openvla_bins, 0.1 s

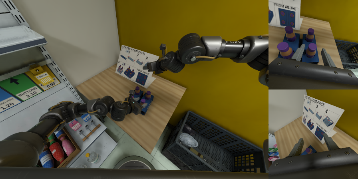R 100 -148 579, -32 -16 93, 92 -29 27, 68. L 50 83 602, 59 -10 80, 73 50 -47, 57. Base. Head 1 47. Camera 620, 0 -68 -73

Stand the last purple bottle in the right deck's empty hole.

128 128 128 128 128 128 158 123 126 118 128 128 128 209 128 128 128 128 128
